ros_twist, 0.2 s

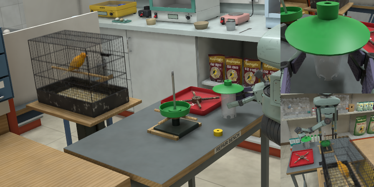R 632 -327 63, 84 45 -31, 47 -88 0, 82. Base. Camera -331 1054 701, 69 -65 -33, -71 -70 -9

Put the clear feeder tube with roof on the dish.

twist: {linear: {x: 0.041, y: 0.022, z: -0.019}, angular: {x: 0.00, y: 0.00, z: 0.00}}
gripper: {position: 0.082}
cmd_vel: {linear: {x: 0.000, y: 0.000}, angular: {z: 0.00}}
